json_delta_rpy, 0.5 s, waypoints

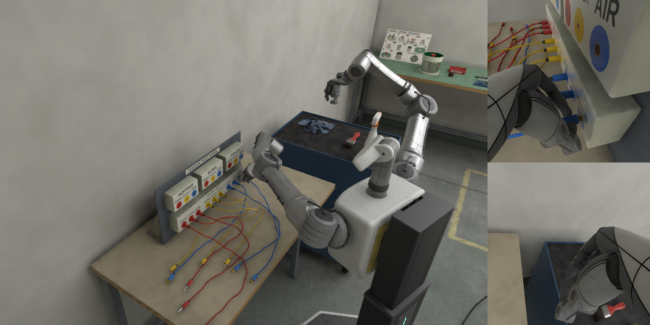R 596 -354 462, 5 16 -99, 96 -29 0, 9, tips 17 32 122, 18 69 124, 6 47 80, -10 43 72. L 762 45 81, 52 17 -84, 39 -92 5, 1, tips 18 -38 122, 19 -63 123, 7 -48 68, -11 -46 60. Base. Camera -469 952 1171, 67 -50 -54, -59 -80 1

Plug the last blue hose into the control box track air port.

{"right": {"position": {"x": -0.5, "y": -0.5, "z": 0.0}, "rotation": {"roll": -0.1, "pitch": 0.0, "yaw": 0.0}, "thumb": {"thumb_x": -0.3, "thumb_y": -0.7, "thumb_z": 0.1}, "index": {"index_x": -0.4, "index_y": 0.1, "index_z": 0.2}, "middle": {"middle_x": -0.2, "middle_y": 0.0, "middle_z": 0.7}, "ring": {"ring_x": 0.0, "ring_y": 0.0, "ring_z": 0.1}}, "left": {"position": {"x": -13.6, "y": -3.6, "z": -2.4}, "rotation": {"roll": 0.8, "pitch": -2.2, "yaw": -2.1}, "grip": 0.05, "thumb": {"thumb_x": -0.1, "thumb_y": 1.9, "thumb_z": -0.1}, "index": {"index_x": 0.0, "index_y": -2.7, "index_z": -0.9}, "middle": {"middle_x": 0.0, "middle_y": -0.1, "middle_z": -0.1}, "ring": {"ring_x": 0.0, "ring_y": 0.4, "ring_z": 0.0}}, "base": {"forward": 0.0, "left": 0.4, "turn_left": 0.0}}
